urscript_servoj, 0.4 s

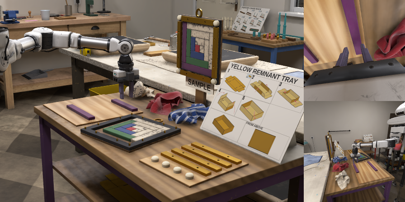R joints -43 93 97 82 85 84 53, 830 28 72, 0 -1 -100, 100 -1 0, 38. Torso joints 633. Base. Camera -234 -1726 642, 54 79 -28, 83 -57 0
servoj([-0.7558, 1.6308, 1.6874, 1.4236, 1.4874, 1.4597, 0.9188])
rq_move(168)
set_torso([0.633])
set_base([0.000, 0.000, 0.0000])

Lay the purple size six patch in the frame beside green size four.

servoj([-0.7511, 1.6170, 1.6967, 1.3781, 1.4944, 1.4511, 0.9639])
